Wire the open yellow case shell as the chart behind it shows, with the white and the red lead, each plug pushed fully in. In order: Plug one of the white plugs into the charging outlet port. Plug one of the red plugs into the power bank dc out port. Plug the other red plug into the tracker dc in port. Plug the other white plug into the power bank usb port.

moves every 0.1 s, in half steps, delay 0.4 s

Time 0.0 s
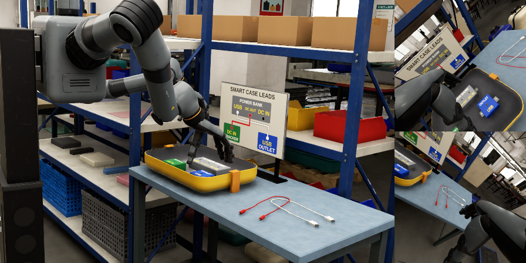C513 R513599591501600499588500547096t517487622i529606624m506607625r482607621e468499509 L500591718500600500412500453096t517513622i529394623m506393625r482393621e392569720

hold
B500500497
B500500491
B500500481
B500500471
R499500496 L501500496 B500500461
B500500453
B500500447
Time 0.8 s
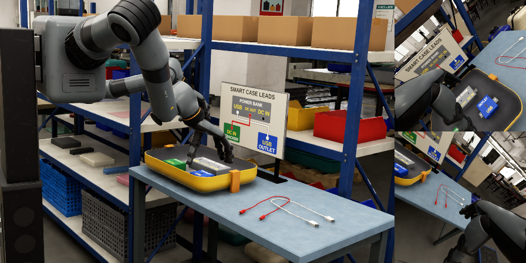C513 R512599589501600499589500545096t517487622i529606624m506607625r482607621e467499508 L502591716500600500411500455096t517513622i529394623m506393625r482393621e393569720

B500500441
B500500435
B500500430
R500500498 L502498498 B500500425
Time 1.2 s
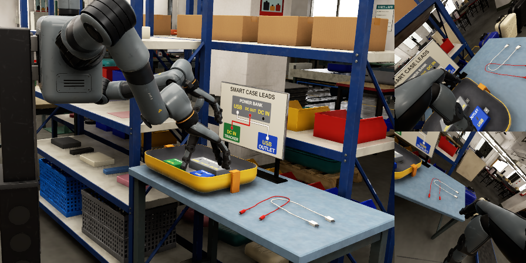C513 R509599574500600499594500534096t517487622i529606623m506607625r482607621e454500500 L514591701500600500406500466096t517513622i529394623m506393625r482393621e405569719

B500500422
B500500420
B500500419
L498500500 B500500420
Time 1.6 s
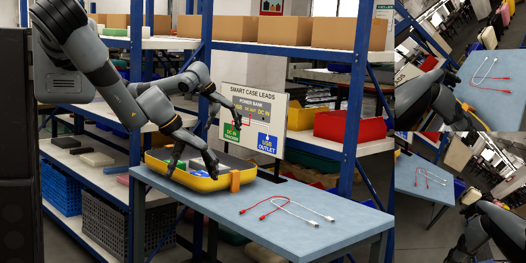C513 R499599551500600499599500514096t517487622i529606623m506607625r482607621e432500490 L530591674500600500401500486096t517513622i529394623m506393625r482393621e426569714

B500500421
B500500422
B500500426
B500500432
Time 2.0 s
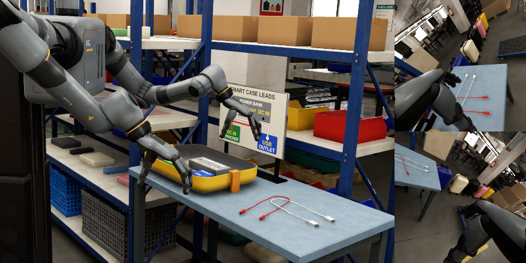C513 R481599526500600499599500490096t517487622i529606623m506607625r482607621e401500484 L541591638500600500401500510096t517513622i529394623m506393625r482393621e450569703

B500500438
B500500443
L501500504 B500500451
B500500459
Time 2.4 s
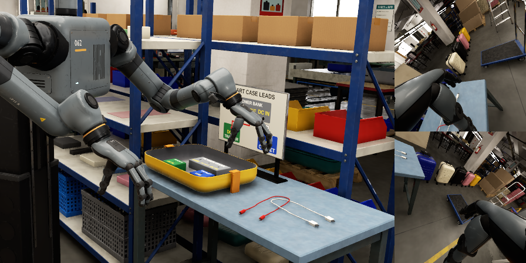C513 R459599508500600499594500467096t517487622i529606623m506607625r482607621e371500485 L543591603500600500406500533096t517513622i529394623m506393625r482393621e470569686

B500500468
R502500502 B500500476
B500500485
R502498502 L503500504
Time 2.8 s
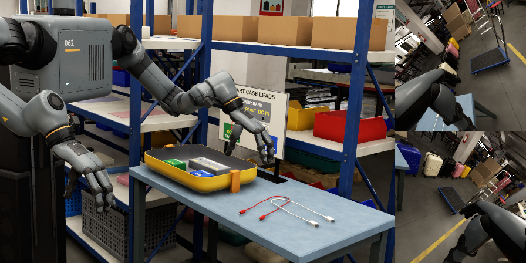C513 R441599498500600499588500452096t517487622i529606623m506607625r482607621e349500491 L540591578500600500412500548096t517513622i529394623m506393625r482393621e482569672

B504500505
B510500516
R504502499 B518500527
L506504499 B525501538
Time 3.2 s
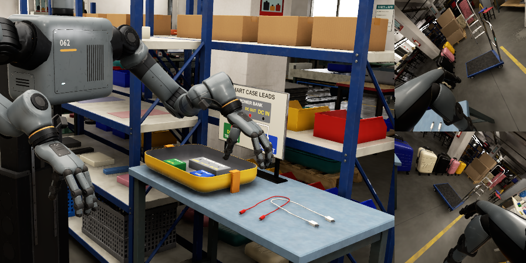C513 R434599496500600499584500446096t517487622i529606623m506607625r482607621e340500495 L538591569501600500416500554096t517513622i529394623m506393625r482393621e487569664

R510502497 B532501547
L506504501 B537502555
R504500503 B542502561
L501500504 B547503568
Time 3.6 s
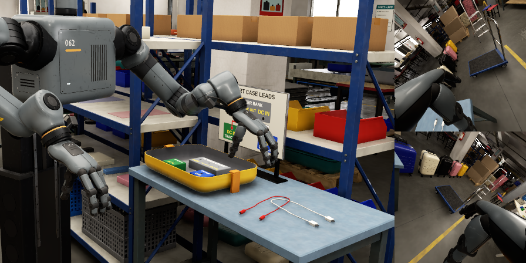C513 R444598496500600499587499451096t517487622i529606624m506607625r482607621e349499490 L544590574501600500413501549096t517513622i529394623m506393625r482393621e488569666

B550503572
B553504576
B554504577
R502500502 L503502504 B555504578
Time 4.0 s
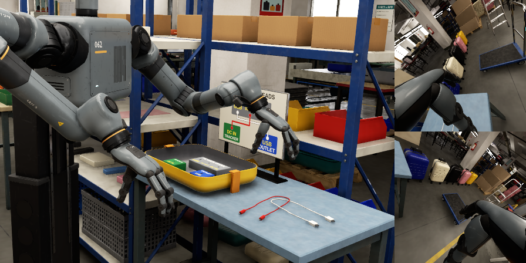C513 R480599498500600499594500467096t517487622i529606623m506607625r482607621e384499477 L564591594501600500406501533096t517513622i529394623m506393625r482393621e492569674

B553504576
B552504574
L496498503 B549504570
B545503563
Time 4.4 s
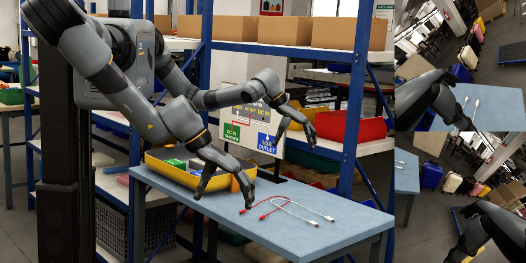C513 R525599512500600499599500490096t517487622i529606623m506607625r482607621e436499469 L584591624500600500401500510096t517513622i529394623m506393625r482393621e495569685

B541503557
L498498498 B536502550
B530502542
R496498499 B523501531
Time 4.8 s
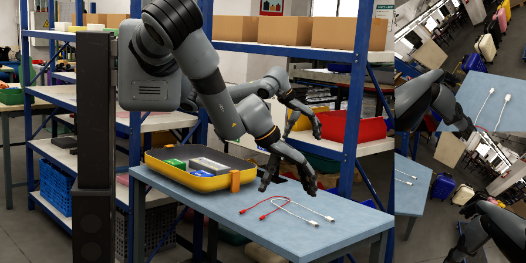C513 R565599535500600499599500513096t517487622i529606623m506607625r482607621e488499473 L597591658500600500401500487096t517513622i529394623m506393625r482393621e496569697

R494498497 B516501522
L495496495 B509501512
R493498495
hold
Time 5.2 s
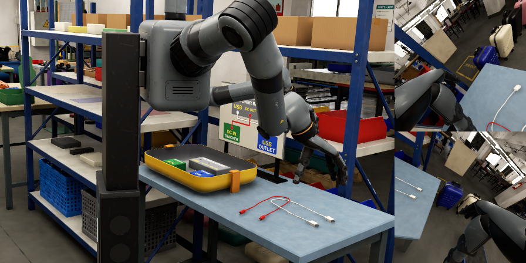C513 R587599555500600499596500527096t517487622i529606623m506607625r482607621e524499483 L601591681500600500404500473096t517513622i529394623m506393625r482393621e495569705

hold
L500500500
hold
hold
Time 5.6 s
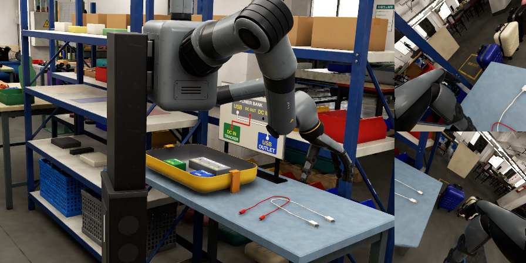C513 R591599558500600499595500530096t517487622i529606623m506607625r482607621e532499486 L602591685500600500405500470096t517513622i529394623m506393625r482393621e495569707

hold
hold
B500500500
Lm500505500r500501500
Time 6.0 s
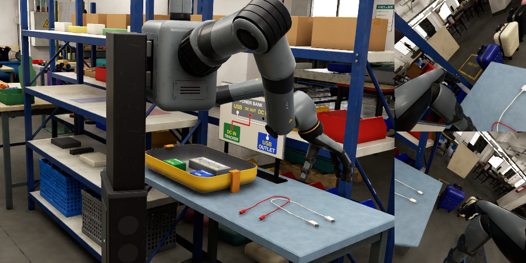C513 R591599558500600499595500530096t517487622i529606623m506607625r482607621e532499486 L601591685500600500405500470096t517513622i529394623m506393625r482393621e495569707

Lm500529496r502518501
Lm500553478r504547491
Li500501500m500553461r505562462
Lm500532457r503545447
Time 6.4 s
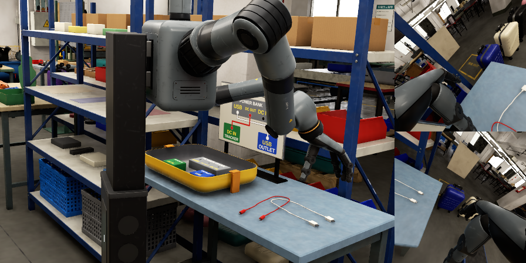C513 R591599558500600499595500530096t517487622i529606623m506607625r482607621e532499486 L601591685500600500405501470096t517513622i529394623m506393625r482393621e495569707

Lm500511472r501519458
Lm500501489
Lm500501496r500500494
L500502498t500498501i499506502
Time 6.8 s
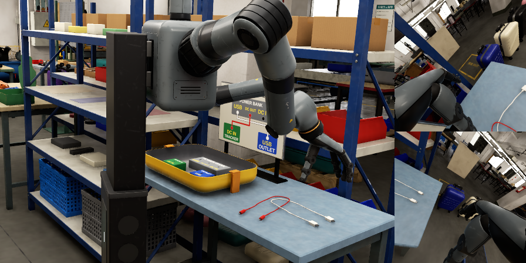C513 R591599559500600499595500530096t517487622i529606623m506607625r482607621e532499486 L601591685500600500405500470073t517513622i529395624m506451595r487452598e495569707

L500516484498496500500t500493502i499513502
L502534467494492499500t500489502i499516499
L503550449490488497500t500490501i499511497
L503564435485486496500t500489498i499509490
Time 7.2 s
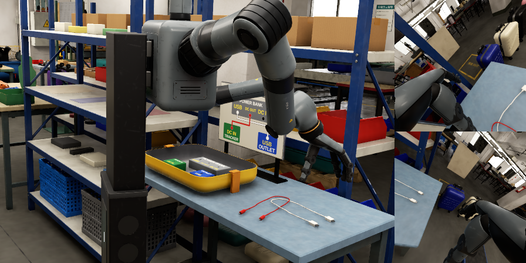C513 R591599559500600499595500530096t517487622i529606623m506607625r482607621e532499486 L601591685500600500405500470071t517513622i529395624m506456576r487460567e495569707

L505574429483484494500t500490493i499511485
L504580423483482494500t500489488i499511488
L503582421483480494500t500488486i499510494
L504580423483482494500t500489490i500503499e494530444
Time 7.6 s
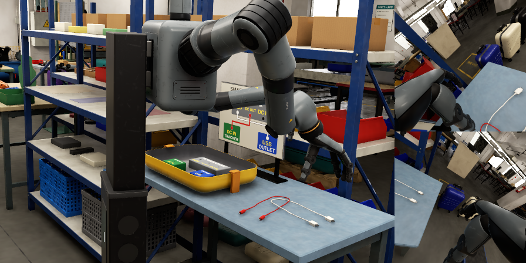C513 R591599559500600499595500530096t517487622i529606623m506607625r482607621e532499486 L602600676502600494407499463050t517501624i527413623m506456575r487460567e495573703

L504584423485482492500t500490495i500504500e494526444
L504584425485480492500t500497500i499506498m500500499r500500499e494524440
L502584425483480492500t500499499i500502499m500499500r500500501
L502586427485482490500t500499499i500503499m500500499r500500501e499514448
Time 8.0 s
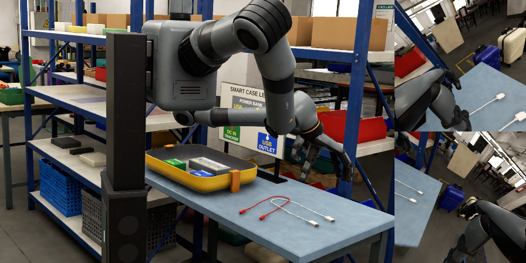C513 R591599558500600499595500530096t517487622i529606623m506607625r482607621e532499486 L603617659507598482413497451028t517486611i526427610m506456575r487460567e494581690

L503586431485482490500t501490497i499508497m500500498r500500498e515502474
L502584439485482490500t500498500i500499501m500500501r500500499e523498479
L502574453489486491500m500500501e518502467
L501566466491488493500r500500501e511504460
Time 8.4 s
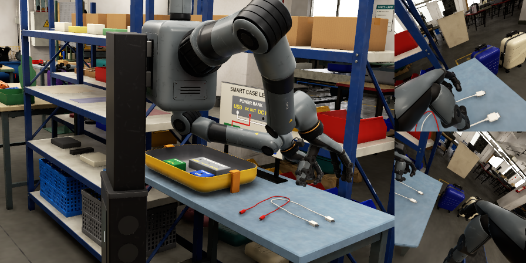C513 R591599558500600499595500530096t517487622i529606623m506607625r482607621e532500486 L605636642516595472421495439021t517480608i526431608m506456575r487460567e493587677

L501552476493492495500
L500538486
L499522496
hold
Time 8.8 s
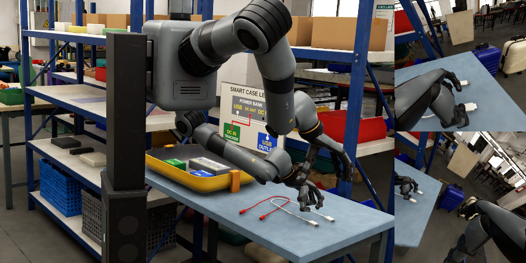C513 R591599559500600499595500530096t517487622i529606623m506607625r482607621e532499486 L606654629526590465428494431017t517477607i526431609m506456575r487460566e497587670

hold
hold
L503510510
L506522517498502500500
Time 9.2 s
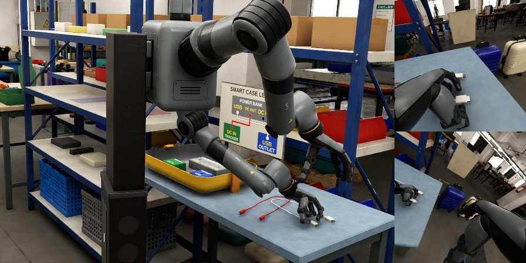C513 R591599558500600499595500530096t517487622i529606623m506607625r482607621e532500486 L606661626528589464430494429019t517478608i526430609m506456575r487460566e499587664

L506524515
L503522510
L499520506
Li500498501
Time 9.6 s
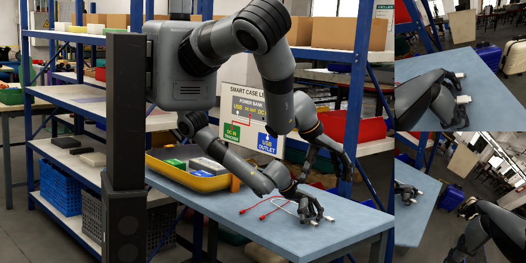C513 R591599558500600499595500530096t517487622i529606623m506607625r482607621e532500486 L606662628528589464430493429019t517478608i526430609m506456575r487460566e499587664

hold
Lt498500501i500498501r500500501
L499518506t499498501i500501501
L499510506500496500500t499496501i500504501
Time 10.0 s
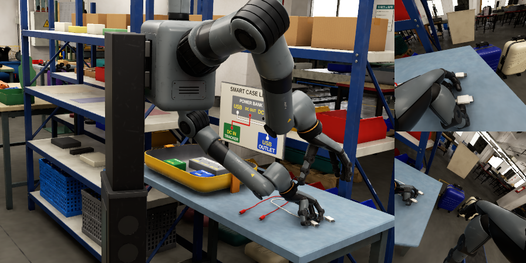C513 R590598558501600499595499530096t517487622i529606623m506607625r482607621e532500486 L607664629528588463429493430018t518478607i526431608m506456575r487460566e501586664

L499504504500494500500
L498504502t499496501i500504501
L498504502t499496500i500505500
Li499505500
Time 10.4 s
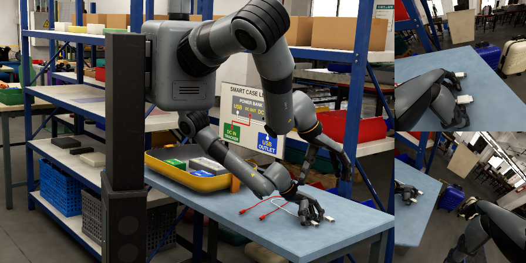C513 R590599558501600499595500530096t517487622i529606623m506607625r482607621e532500486 L607664629528589463429493430018t518478607i526431608m506456575r487460567e501587664

Lt499497500i499505500
Lt499497500i500505500
Lt499497501i500505500
Lt499500500i500502499r500500499
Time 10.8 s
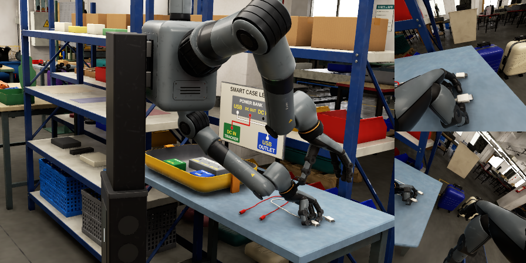C513 R591599558500600499595500530096t517487622i529606623m506607625r482607621e532500486 L607664629529588463431493428011t518474607i525437609m506456575r487460567e500587664

Lt500495499i500506497m500500498r500500498
Lt500491497i499509495m500500497r500500497
L498502502t500489497i499510495r500500497
L500494502m500500497r500500497
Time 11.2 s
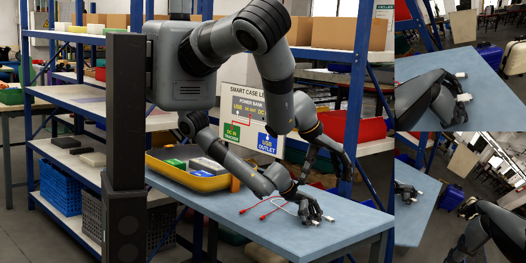C513 R591599558501600499595500530096t517487622i529606623m506607625r482607621e532500486 L607663629529588463431493428007t518472607i525441610m506456575r487460567e500587664

L500486502i499510494m500500497r500500497
L500470502t501492497i499509495m500500497r500500497
L498462502t501495498i499506496m500500497r500500497
L500460500t502496499i500505497m500500497r500500497e494498515
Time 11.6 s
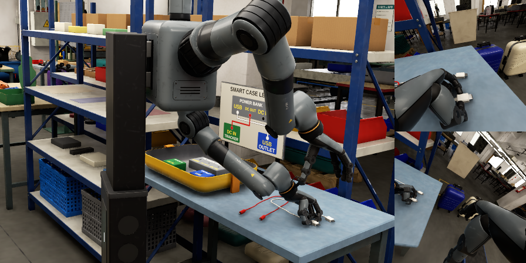C513 R591599558500600499595500530096t517487622i529606623m506607625r482607621e532500486 L607663629529588464431493428005t517471607i525442609m506456572r487460564e500587664

L500462498m500500497e498498514
L500478500t501496499m500500497r500499498
Lm500500497
hold
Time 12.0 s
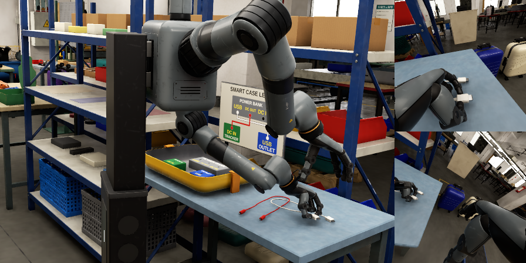C513 R591599559500600499595500530096t517487622i529606623m506607625r482607621e532500486 L607657629529588464431493428005t516470607i525442610m506456568r487460560e498587666

Lm500499499r500499499
L498496500502500502500
L489480510504500503500e496500517
L479462523509500507500e488498534
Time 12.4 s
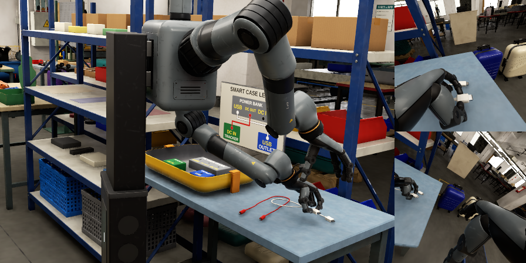C513 R591599559500600499595500530096t517487622i529606623m506607625r482607621e532499486 L607653629529589464431493428005t517470607i525442610m506456564r487459558e497587668

L461448540514500512500r500499499e477500539
L448440549518500516500t501495498i499507496e467500541
L438440561521500517500t501494498i499508496e463498541
L432448568523500519500t501492497i499509495e461494542
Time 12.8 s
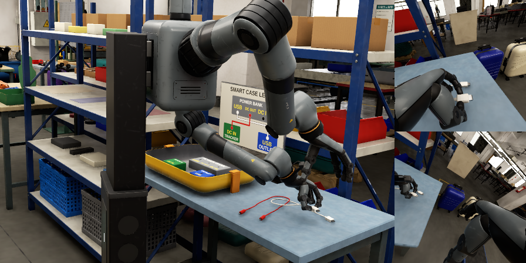C513 R591599558500600499595500530096t517487622i529606623m506607625r482607621e532499486 L605650631527590466431494428006t517470607i525442610m506455564r487458557e497587669

L427458570523500519500t502491497e459492544
L425468573523500521500t502490496i499510494e457490542
L425476575523500521500e457486540
L424480577523500519500e455484542
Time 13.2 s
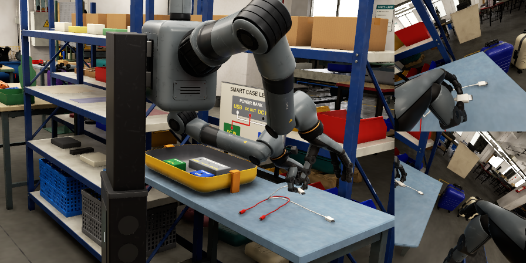C513 R591599558500600499595500530096t517487622i529606623m506607625r482607621e532500486 L593637643517596479432496427006t516470607i525442610m506455564r486457556e490587678

L422486577523500519500e451482543
L422490577523500519500e453478539
L420494577523500519500e451472539
L420496577523500519500e451468539
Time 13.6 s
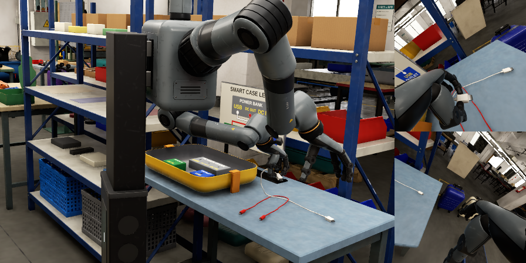C513 R591599558500600499595500530096t517487622i529606623m506607625r482607621e532499486 L576631659503600495432498427005t516470607i525442610m506455564r486457556e480584688

L422498577523500519500e452466537
L422500577523498519500e454464534
L422502577523498519500e456460532
L422504577523500519500e456456530
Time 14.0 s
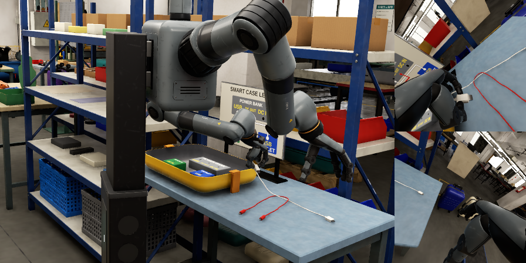C513 R591599558500600499595500530096t517487622i529606623m506607625r482607621e532500486 L560629674491599510432501427005t516470607i525442610m506455564r486457556e469579697

L422506577523500519500t502492497i499509495e458454530
L421508575523500519500t502493497i499508495e461454527
L423508573523500519500t502494498i500507496m500500499e467454523
L427510570521500517500t502496499i500505497e470456518
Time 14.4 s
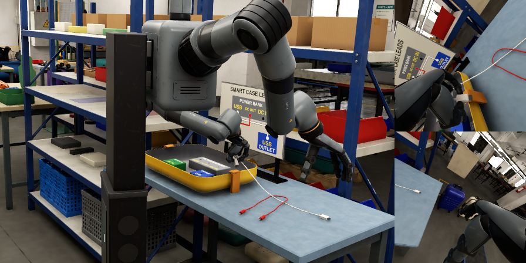C513 R591599559500600499595500530096t517487622i529606623m506607625r482607621e532500486 L542628692477594526432504427005t516470607i525442610m506455564r486457556e458571705

L436514561518500516500e478464515
L446514552516500514500i499506497
L461514540513500510500
L471512528509500507500t501495498m500500501
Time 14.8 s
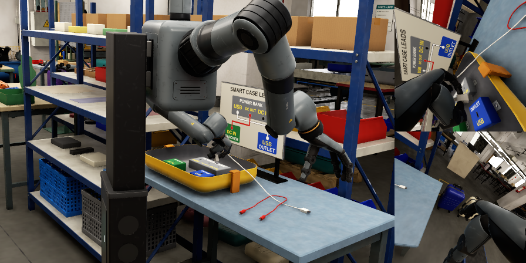C513 R591599559501600499595500530096t517487622i529606623m506607625r482607621e532500486 L522630711463582543431507428006t517470607i525442610m506455563r486457556e449560711

L484506514
hold
hold
L500522502500500502500
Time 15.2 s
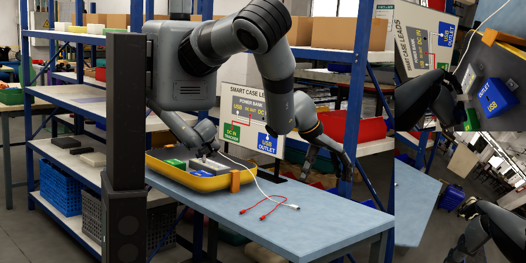C513 R591599559500600499595500530096t517487622i529606623m506607625r482607621e532500486 L511633722456573551431508429006t517470607i525442610m506455563r486457556e444554713

L499542504501500504500
L499544504501500504500
L501538504500500502500t501494498i499508496
L498530502500500502500t501495499i499507497
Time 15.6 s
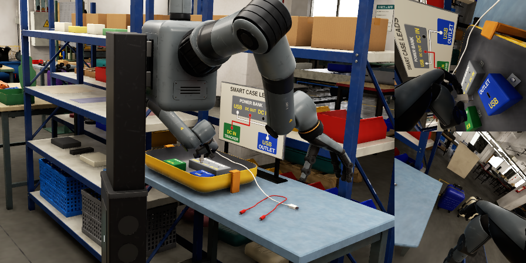C513 R591599558500600499595500530096t517487622i529606623m506607625r482607621e532500486 L510634723455572552430508429006t517470607i525442610m506455564r486457556e444553714

L498518500
L500508500
Lt502494498
Lt502493498i499508496
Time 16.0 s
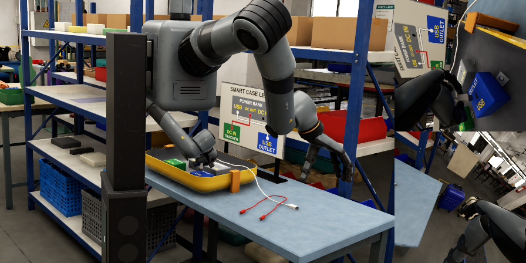C513 R591599559500600499595500530096t517487622i529606623m506607625r482607621e532500486 L509643724453571552430506428006t517470607i525442610m506455564r486457556e446558711

Lt502492497i499509495
Lt503490496i499510494
L501500492i499511494
L502498486t503489496i499512493
